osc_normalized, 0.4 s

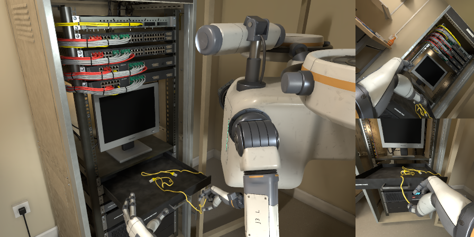R 149 -170 14, 71 1 -70, 35 -87 35, 17, tips 15 24 124, 16 71 125, 6 43 73, -10 40 65, -22 39 59. L 336 75 216, -12 -99 10, -93 7 -37, 96, tips 15 12 123, 21 -106 124, 4 -106 125, -13 -107 122, -28 -104 102. Camera 209 699 765, 5 -93 -38, -100 -6 0

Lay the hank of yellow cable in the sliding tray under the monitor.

[0.122, 0.041, -0.130, 0.000, 0.000, 0.000, 0.71, -0.007, -0.005, 0.005, -0.006, 0.002, 0.006, 0.000, 0.000, 0.000, 0.000, -0.001, 0.006, -0.001, 0.001, 0.006, 0.000, 0.000, 0.000, 0.000, 0.000, 0.000, -1.00, 0.000, 0.000, 0.000, 0.000, 0.000, 0.000, 0.000, 0.000, 0.000, 0.000, 0.000, 0.000, 0.000, 0.000, 0.000]
